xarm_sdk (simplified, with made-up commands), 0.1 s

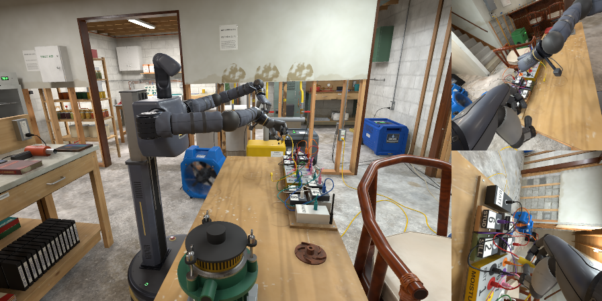R 642 149 179, 49 -53 -69, 75 67 2, 0, tips 18 35 106, 19 56 107, 7 45 62, -10 43 56, -22 41 51. L 500 402 272, -21 -18 -96, -65 76 0, 8, tips 18 -30 106, 18 -64 108, 6 -43 74, -10 -40 66, -22 -39 59. Base. Camera 549 -1171 532, -16 94 -30, 99 16 -3
right.set_servo_cartesian([642.5, 148.9, 179.4, 178.4, 46.7, 130.5])
right.set_gripper_position(0)
right.move_thumb(17.7, 35.4, 105.6)
right.move_index(18.6, 55.9, 107.5)
right.move_middle(6.7, 44.8, 62.3)
right.move_ring(-10.0, 43.0, 55.7)
right.move_little(-21.8, 41.4, 51.1)
left.set_servo_cartesian([500.0, 402.1, 272.4, 179.7, -16.1, -139.7])
left.set_gripper_position(72)
left.move_thumb(17.8, -30.3, 106.1)
left.move_index(17.6, -63.6, 108.0)
left.move_middle(6.4, -43.3, 74.1)
left.move_ring(-9.7, -40.2, 66.2)
left.move_little(-21.6, -39.3, 59.1)
base.move(0.0, 0.0, 0.0)

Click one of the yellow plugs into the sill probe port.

right.set_servo_cartesian([660.3, 153.8, 179.1, 177.7, 55.4, 141.5])
right.set_gripper_position(3)
right.move_thumb(20.1, 50.5, 97.5)
right.move_index(21.9, 41.9, 99.1)
right.move_middle(6.7, 44.8, 62.2)
right.move_ring(-10.2, 43.3, 55.5)
right.move_little(-21.3, 41.4, 51.1)
left.set_servo_cartesian([500.1, 402.0, 272.4, 179.6, -16.1, -139.7])
left.set_gripper_position(71)
left.move_thumb(17.8, -30.3, 106.6)
left.move_index(17.3, -63.5, 108.0)
left.move_middle(6.4, -43.4, 73.7)
left.move_ring(-9.8, -40.2, 65.6)
left.move_little(-21.3, -39.4, 58.8)
